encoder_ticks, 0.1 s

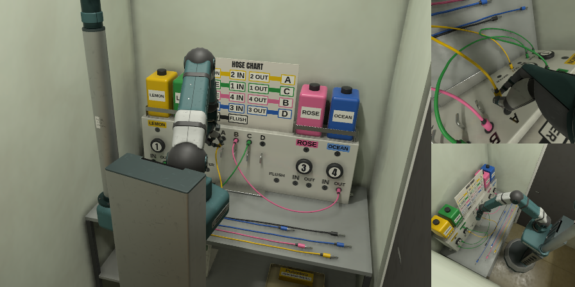R joints -21 47 91 19 -97, 652 188 249, 56 -43 -71, -15 79 -59, 3, tips 18 34 124, 15 60 126, 7 45 63. Torso joints 820. Base. Camera -816 -519 1072, 80 39 -45, 45 -89 1
1811,2584,3080,2268,946,3,18,34,124,15,60,126,7,45,63,820,0,0,2048

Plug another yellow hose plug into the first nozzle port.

1812,2584,3080,2269,946,0,18,46,121,17,47,122,7,45,63,820,0,0,2048
